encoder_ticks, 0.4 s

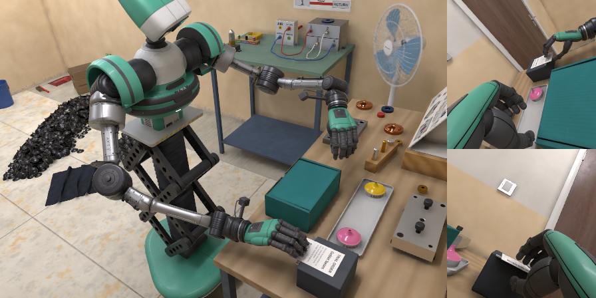R joints 41 38 -56 72 -93 -26 154, 692 -205 925, 83 24 -50, 52 1 86, 28, tips 15 25 124, 21 69 125, 4 68 125, -12 69 122, -28 71 109. L joints 56 29 -35 74 78 -62 -37, 639 118 1007, 18 -25 -95, -55 78 -31, 38, tips 15 -19 124, 21 -72 126, 4 -72 125, -13 -73 122, -27 -74 109. Torso joints 301. Base. Camera 966 -758 1651, -56 62 -56, 78 62 -9
2513,2485,1410,2865,995,1749,3799,28,15,25,124,21,69,125,4,68,125,-12,69,122,-28,71,109,2685,2382,1651,2885,2936,1347,1628,38,15,-19,124,21,-72,126,4,-72,125,-13,-73,122,-27,-74,109,301,0,0,2048

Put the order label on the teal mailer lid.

2531,2471,1401,2835,979,1751,3820,28,15,25,124,21,68,125,4,68,125,-12,68,122,-28,70,109,2685,2382,1652,2886,2936,1347,1628,23,15,-26,124,21,-62,126,4,-64,125,-13,-63,122,-28,-66,109,301,0,0,2048
